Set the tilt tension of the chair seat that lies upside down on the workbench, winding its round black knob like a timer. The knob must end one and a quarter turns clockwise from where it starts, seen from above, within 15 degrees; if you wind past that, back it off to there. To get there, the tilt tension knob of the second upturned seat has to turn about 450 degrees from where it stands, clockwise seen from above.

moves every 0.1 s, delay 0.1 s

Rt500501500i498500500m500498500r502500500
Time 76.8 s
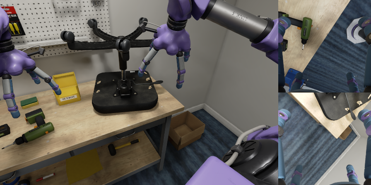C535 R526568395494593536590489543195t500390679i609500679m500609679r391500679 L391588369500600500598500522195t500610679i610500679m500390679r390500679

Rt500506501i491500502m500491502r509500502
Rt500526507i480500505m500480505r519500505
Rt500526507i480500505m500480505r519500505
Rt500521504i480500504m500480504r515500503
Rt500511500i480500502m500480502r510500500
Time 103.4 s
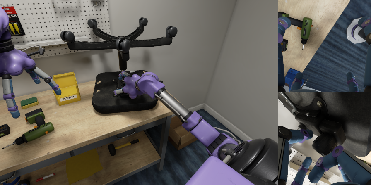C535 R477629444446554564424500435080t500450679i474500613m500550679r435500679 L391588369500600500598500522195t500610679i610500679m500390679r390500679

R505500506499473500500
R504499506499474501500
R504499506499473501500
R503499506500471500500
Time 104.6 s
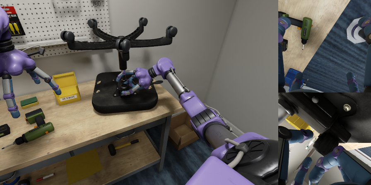C535 R478629446416554502497500400080t500450679i474500613m500550679r435500679 L391588369500600500598500522195t500610679i610500679m500390679r390500679

Rt500514502m500492502
Rt500517500m500483495
Rt500522495m500482494
Rt500521494m500483493
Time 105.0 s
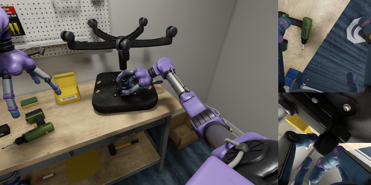C535 R478629446416554503497500400050t500466681i474500613m500536678r435500679 L391588369500600500598500522195t500610679i610500679m500390679r390500679

Rt500521494m500483492
Rt500521494
Rt500522493
Rt500523491
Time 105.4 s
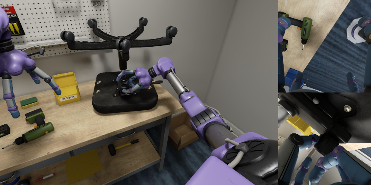C535 R478629446416554503496500400046t500470683i474500613m500535677r435500679 L391588369500600500598500522195t500610679i610500679m500390679r390500679

hold
hold
R500500498499503500500
R500500498499507500500
R501501498499513500500
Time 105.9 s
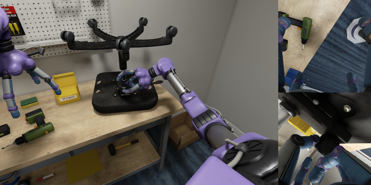C535 R478628446416555507492500400046t500471683i474500613m501536677r435500679 L391588369500600500598500522195t500610679i610500679m500390679r390500679

R501501498499519500500
R501501496500524500500
R500501495500526500500
R499501495500526500500m498480492
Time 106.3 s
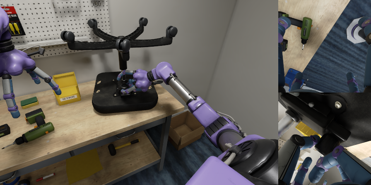C535 R479628446422555529465500406046t500471683i474500613m502537677r435500679 L391588369500600500598500522195t500610679i610500679m500390679r390500679

R499502495500526500500
R498502495500527500500
R498502495500527500500
R497501495500528500500
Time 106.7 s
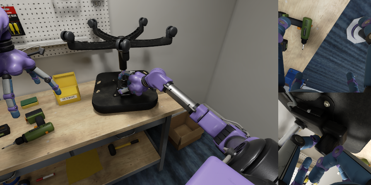C535 R478629445437555555434500425046t500471683i474500613m502536677r435500679 L391588369500600500598500522195t500610679i610500679m500390679r390500679

R497501496500530500500
R496501496500531500500
R496501497500532500500
R496501497500532500500
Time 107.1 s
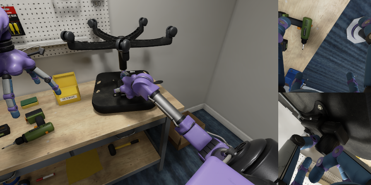C535 R478628445464555576409500458046t500471683i474500613m503536676r435500679 L391588369500600500598500522195t500610679i610500679m500390679r390500679

R496501498500532499500
R495501498500532499500
R495501499500533499500
R495501499500533499500
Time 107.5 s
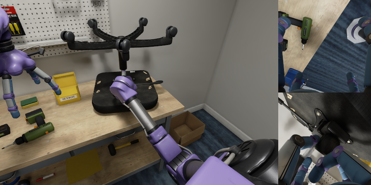C535 R478628444500555584400499500046t500471683i474500613m503537676r435500679 L391588369500600500598500522195t500610679i610500679m500390679r390500679

R494501500500533499500
R494501500500532499500
R495501501500529499500
R496501501500524499500
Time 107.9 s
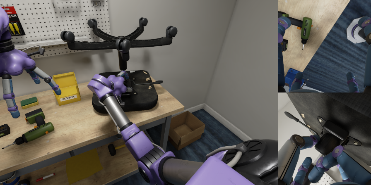C535 R477628444536555575410500543046t500471683i474500613m503536676r435500679 L391588369500600500598500522195t500610679i610500679m500390679r390500679

R497501500500517499500
R498500500500511500500
R499500500500505500500
hold
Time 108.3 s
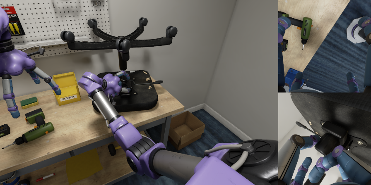C535 R476628444551555567421500561046t500471684i474500613m503536676r435500679 L391588369500600500598500522195t500610679i610500679m500390679r390500679

hold
Rt500499497m500508499
Rt500489498
Rt500489498m500508498
Rt500489497m500510500
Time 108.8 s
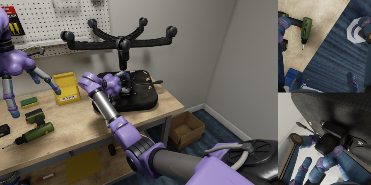C535 R476629444551555567421500561053t500468682i474500613m503541675r435500679 L391588369500600500598500522195t500610679i610500679m500390679r390500679

R500500500t500487497m498509502
Rt500487499m498505504
Rt500493500m498501503
Rt500499500
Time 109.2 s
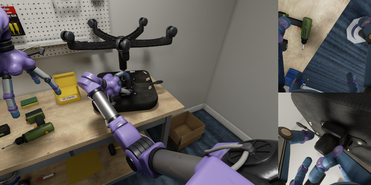C535 R476629444551555566421500561081t500450679i474500613m502551677r435500679 L391588369500600500598500522195t500610679i610500679m500390679r390500679

Rm499499501
hold
Rt500501500
hold
R500500500500499500500
R500501500500493500500
R500501500500485500500
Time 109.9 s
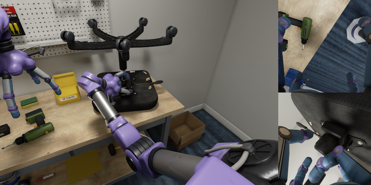C535 R476628444551555566421500561080t500450679i474500613m500550679r435500679 L391588369500600500598500522195t500610679i610500679m500390679r390500679

R502501499500475500500
R505501499500468500500
R507500499500465500500
R507500500500464500500
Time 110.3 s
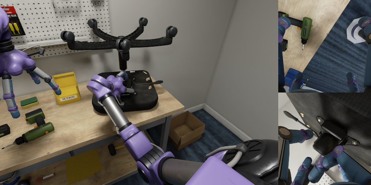C535 R476629444527555579405500532080t500450679i474500613m500550679r435500679 L391588369500600500598500522195t500610679i610500679m500390679r390500679

R505500500500465501500
R505500500500468501500
R505499501500469501500
R505500502500469501500
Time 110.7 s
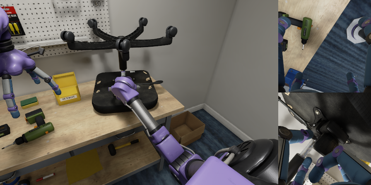C535 R477629444487555583401501484080t500450679i474500613m500550679r435500679 L391588369500600500598500522195t500610679i610500679m500390679r390500679

R505500502499469501500
R505500502499470501500
R505499503499472501500
R505500504499473500500
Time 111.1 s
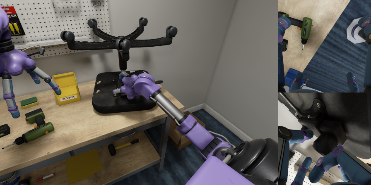C535 R477629444453555569418501443080t500450679i474500613m500550679r435500679 L391588369500600500598500522195t500610679i610500679m500390679r390500679

R504499504499473500500
R504499505499474501500
R504499506500475501500
R504500505500478501500
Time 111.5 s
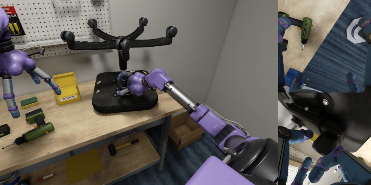C535 R478629445430555546445500416080t500450679i474500613m500550679r435500679 L391588369500600500598500522195t500610679i610500679m500390679r390500679

R502499503500483501500
R501499501500491500500
hold
hold
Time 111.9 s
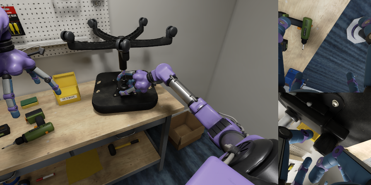C535 R478629445421554528467500405080t500450679i474500613m500550679r435500679 L391588369500600500598500522195t500610679i610500679m500390679r390500679

hold
Rt500514502m500492502
Rt500512503
Rt500517500m500482495
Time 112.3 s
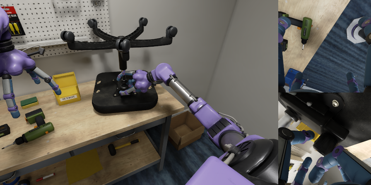C535 R478629445421555528467500405070t500457681i474500613m500547680r435500679 L391588369500600500598500522195t500610679i610500679m500390679r390500679

Rt500521496m500482494
Rt500522494m500483493
Rt500521494m500483492
Rt500522493
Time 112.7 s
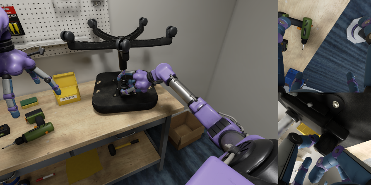C535 R479629446421555528467501406047t500469682i474500613m500536678r435500679 L391588369500600500598500522195t500610679i610500679m500390679r390500679

Rt500523491
hold
hold
R498501498499505501500
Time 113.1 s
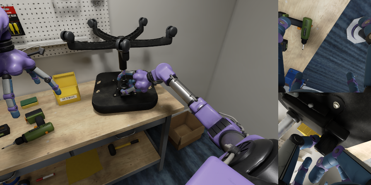C535 R479629446421555529466501406046t500471683i474500613m500537678r435500679 L391588369500600500598500522195t500610679i610500679m500390679r390500679

R498501498498511501500
R498501497499518500500
R498502497499523500500
R498502496500526500500
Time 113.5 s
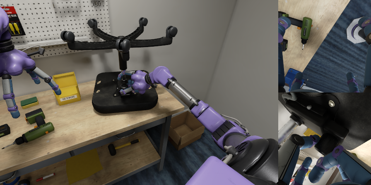C535 R479628446428555543449500414045t500471683i474500613m503536676r435500679 L391588369500600500598500522195t500610679i610500679m500390679r390500679

R497502496500527500500
R497502496500528500500
R496502496500530500500
R496502497500531500500
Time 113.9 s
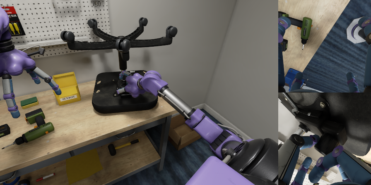C535 R478629445449555566421500439045t500470683i474500613m503535676r435500679 L391588369500600500598500522195t500610679i610500679m500390679r390500679

R496502497500532500500
R496502498500532499500
R495501498499532499500
R495502499499533499500
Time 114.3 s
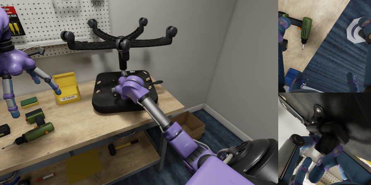C535 R478628445481555582403499478045t500471683i474500613m504536676r435500679 L391588369500600500598500522195t500610679i610500679m500390679r390500679

R495502499500534499500
R494502499500534499500
R494502500500533499500
R495502500500531499500
